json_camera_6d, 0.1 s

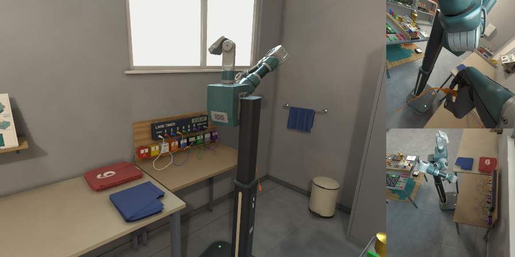R 330 -159 1608, 10 99 10, -52 14 -85, 3, tips 18 32 107, 18 57 109, 6 45 64, -10 42 57, -22 42 52. Base. Camera 1556, 0 -96 -26
{"arm": {"position": [0.330, -0.159, 1.608], "rotation": [0.852, -0.030, -0.523, -0.515, 0.135, -0.846], "gripper": 0.003, "thumb": [0.018, 0.032, 0.107], "index": [0.018, 0.057, 0.109], "middle": [0.006, 0.045, 0.064], "ring": [-0.010, 0.042, 0.057], "little": [-0.022, 0.042, 0.052]}, "base": [0.000, 0.000, 0.000]}

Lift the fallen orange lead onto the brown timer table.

{"arm": {"position": [0.339, -0.203, 1.599], "rotation": [0.805, 0.039, -0.593, -0.588, 0.192, -0.786], "gripper": 0.000, "thumb": [0.018, 0.037, 0.105], "index": [0.019, 0.051, 0.106], "middle": [0.006, 0.045, 0.064], "ring": [-0.011, 0.043, 0.057], "little": [-0.021, 0.042, 0.052]}, "base": [0.000, 0.000, 0.000]}
